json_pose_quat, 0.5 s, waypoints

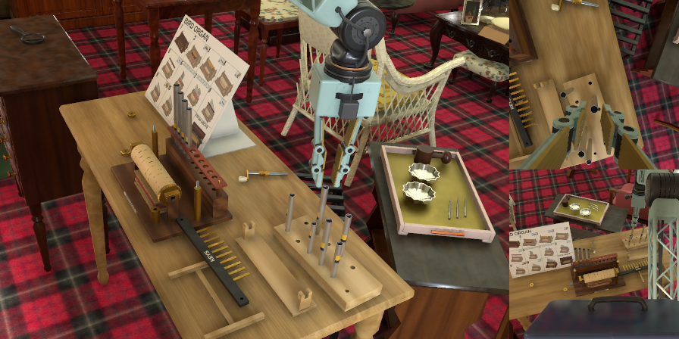R 952 -279 979, -1 0 -100, 92 -40 -1, 26. Camera 295 -1013 1648, 44 69 -57, 86 -50 7
{"arm": {"position": [0.952, -0.279, 0.979], "rotation": [0.004, -0.838, -0.546, 0.002], "gripper": 0.026}}

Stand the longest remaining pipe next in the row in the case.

{"arm": {"position": [0.952, -0.280, 0.949], "rotation": [0.000, -0.838, -0.546, 0.001]}}
